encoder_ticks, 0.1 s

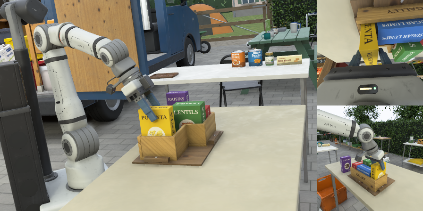R joints 68 -17 122 16 48 -33, 249 -341 143, 36 -34 -87, 68 73 0, 52. Torso joints 235. Base. Camera -139 -1410 442, 34 91 -23, 92 -37 -12
2821,1854,3440,2234,2597,1675,52,235,0,0,2048

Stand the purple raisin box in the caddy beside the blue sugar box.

2831,1830,3410,2228,2651,1681,52,235,0,0,2048
